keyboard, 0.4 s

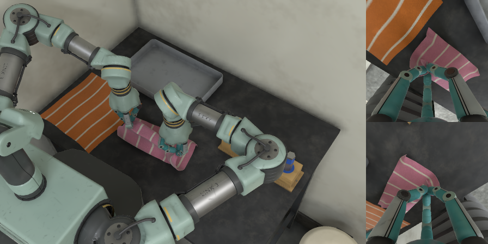R -71 1058 660, 0 100 0, -38 0 -93, 2, tips 0 -6 147, 3 7 147, -11 5 141. L -228 1058 780, 0 100 0, 79 0 61, 6, tips 0 7 147, 0 -8 148, -17 -8 143. Base. Camera 1153, -4 81 58, 100 5 0

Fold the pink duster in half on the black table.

R> a2 f3 s3 z6 L> a3 f4 s4 z5
